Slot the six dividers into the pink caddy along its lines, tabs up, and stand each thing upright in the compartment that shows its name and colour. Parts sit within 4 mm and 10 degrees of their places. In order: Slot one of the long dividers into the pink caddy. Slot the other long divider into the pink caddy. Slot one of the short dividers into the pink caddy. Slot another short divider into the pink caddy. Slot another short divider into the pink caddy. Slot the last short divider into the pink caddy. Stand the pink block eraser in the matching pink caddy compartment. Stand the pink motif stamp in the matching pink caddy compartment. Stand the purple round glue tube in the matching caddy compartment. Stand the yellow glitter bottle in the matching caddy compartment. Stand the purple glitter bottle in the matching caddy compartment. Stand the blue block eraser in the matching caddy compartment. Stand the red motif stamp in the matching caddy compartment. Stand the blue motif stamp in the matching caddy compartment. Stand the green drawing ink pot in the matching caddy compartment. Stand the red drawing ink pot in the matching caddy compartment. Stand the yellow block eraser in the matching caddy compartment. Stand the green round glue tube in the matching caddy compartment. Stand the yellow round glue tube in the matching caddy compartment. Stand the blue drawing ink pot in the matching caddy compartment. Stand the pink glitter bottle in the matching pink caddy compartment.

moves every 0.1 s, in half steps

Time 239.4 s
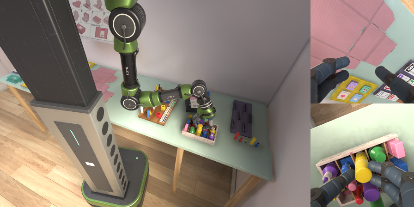C542 R561675396495600504424493564018t500482645i512517646m488517647e468640415 L330651520481596521402483491039t500529645i512473646m488473646e367640433

hold
R500500498
Rt500503499m500497499
Rt500501500i500499500m500499500
Rt500499500i500501500m500501500
Rt500498500i500502500m500502500
Rt500496500i500504500m500504500
Rt500497500m500503500
Ri500502500m500503500
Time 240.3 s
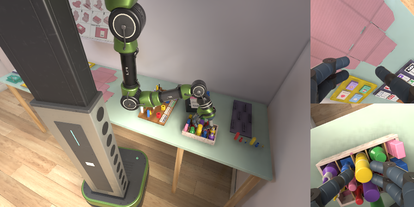C542 R561675396495600504424493564025t500478645i512521646m488520647e468640416 L330651520481596521402483491039t500529645i512473646m488473646e367640433

Rt500499500
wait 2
R500478500i500501500
R500456502500504500500t500499500
R508444519500522500500
R515446538500542500500
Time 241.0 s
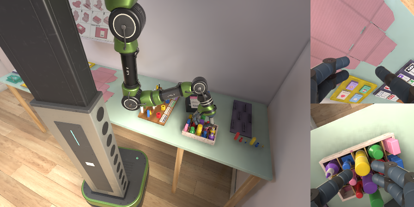C542 R561670396495600504426494567028t500477645i512522646m488522647e470640415 L330651520481596521402483491039t500529645i512473646m488473646e367640433

R522462559502564500500
R528474569502576500500
R534486566501576496500
R543490556500568490500
R566490547501564477500
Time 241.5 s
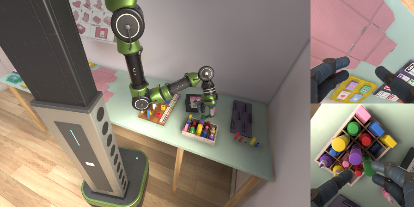C542 R567664409500600506466494594028t500477645i512522646m488522647e482640415 L331651520481596521402483491039t500529645i512473646m488473646e367640433

R591486541502564463500
R610484541505566452500
R618482543510566444500
R618480551518566443500
R616480560526564445500
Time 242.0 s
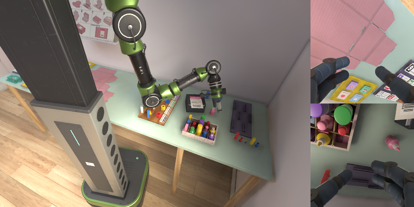C542 R590662419534594503510493599028t500477645i512522646m488522647e494638418 L331651520481596521402483491039t500529645i512473646m488473646e367640433

R608484570536564449500
R601490582545562455500
R589496593556560465500
R576500602564558473500
R560504609571556486500
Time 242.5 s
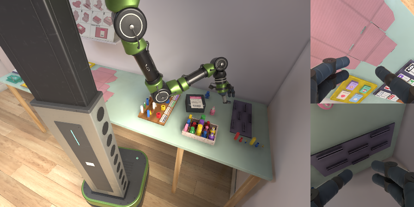C542 R612660437563577508544456578028t500477645i512522646m488522647e505635423 L331651520481596521402483491039t500529645i512473646m488473646e367640433

R545508615573554496500
R528510615574552508500
R514510614571552517500
R500508609569554525500
R491506603564556530500
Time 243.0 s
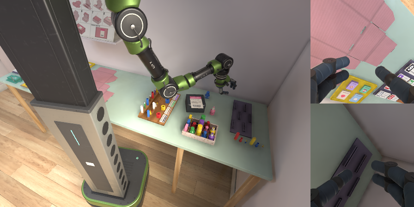C542 R619662461566573520568431525028t500477645i512522646m488522647e515631428 L331651520481596521402483491039t500529645i512473646m488473646e367640433

R482506590558558538500
R473508580551560544500
R464508566542564548500
R457510553532566552500
R449512538520568553500
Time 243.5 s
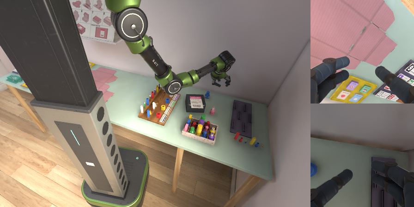C542 R613664477551583520584456469028t500477645i512522646m488522647e520627431 L331651520481596521402483491039t500529645i512473646m488473646e367640433

R444516525510568555500
R438520514500570555500
R433520505492570555500
R432520499485566553500
R438522496482562547500
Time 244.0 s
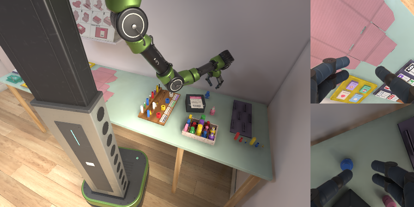C542 R600669480521598502569486429028t500477645i512522646m488522647e522626434 L331651520481596521402483491039t500529645i512473646m488473646e367640433

R459526507487558534500
R482532519492556518500
R500550529495550507500
R507562529498542502500
R506552519500526500500
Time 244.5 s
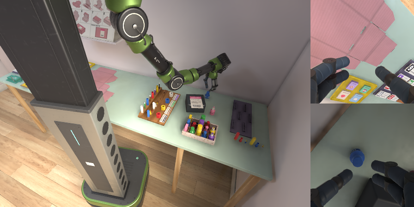C542 R596678484504599491539490408028t500477645i512522646m488522647e522625437 L331651520481596521402483491039t500529645i512473646m488473646e367640433

hold
R500508502502504498500
hold
hold
hold
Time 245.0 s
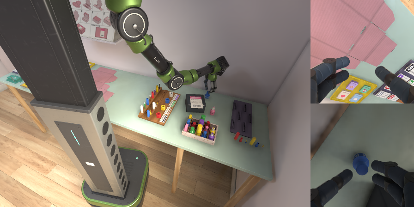C542 R596682485504600491534490406028t500477645i512522646m488522647e522625437 L331651520481596521402483491039t500529645i512473646m488473646e367640433

hold
R498514498
R498530500t500504500i500497500m500495499
R498528500t500510500i500490500m500494499
R498516500t500505500m500495500
Rt500505500i500496500m500496500
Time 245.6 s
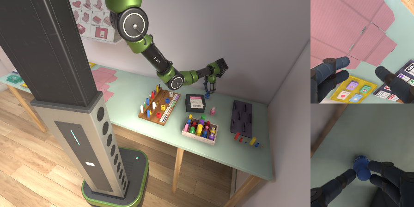C542 R596686486504600491534490406016t500483645i512515646m488517646e522624437 L331651520481596521402483491039t500529645i512473646m488473646e367640433

Rt500503500i500497500m500496500
Rt500505498i500497499m500497499
Rt500514494i500489496m500489496
Rt500522488i500482492m500482492
R498496498i500483493
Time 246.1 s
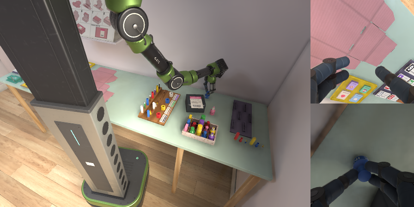C542 R596686486504600491534490406010t500487644i512512646m488515646e522625437 L331651520481596521402483491039t500529645i512473646m488473646e367640433

R498482498t500519491
R498468498m500482492
R498456498t500519491i500484493m500481492
R498456498
R498468498
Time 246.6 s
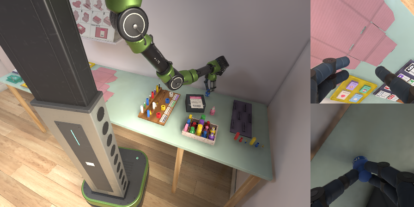C542 R596681486504600491534490406009t500487644i512512646m488515646e522625437 L331651520481596521402483491039t500529645i512473646m488473646e367640433

R498482498
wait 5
R498496498
hold
hold
hold
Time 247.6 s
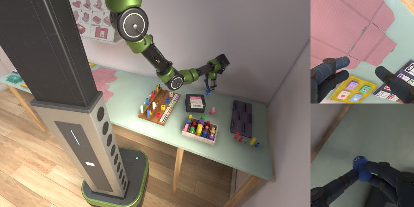C542 R596678486504600491534490406009t500487644i512512646m488515646e522625437 L331651520481596521402483491039t500529645i512473646m488473646e367640433

R495464495500502500500
R491432486500504500500
R479400464500510500500t500518492
R467392436498516500500
R450412405498524500500
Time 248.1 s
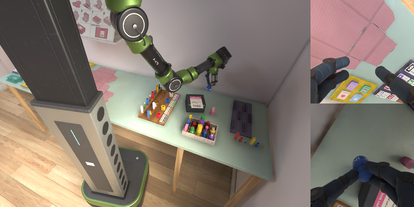C542 R593663479503599491528490404009t500487644i512511646m488515646e520627435 L331651520481596521402483491039t500529645i512473646m488473646e367640433

R438440381498532498500
R430470364498538498500
R427490359498544498500t500518492m500483493
R426500357498546498500i500485493
R426506357498548500500t500517492
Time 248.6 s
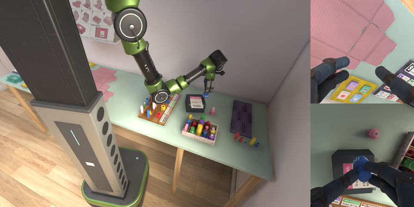C542 R579658452502599489499489401009t500487644i512511646m488515646e503636422 L331651520481596521402483491039t500529645i512473646m488473646e367640433

R425508359496548501500
R425514361495550503500
R427530367495550505500
R433550376495548505500
R448572405497540503500
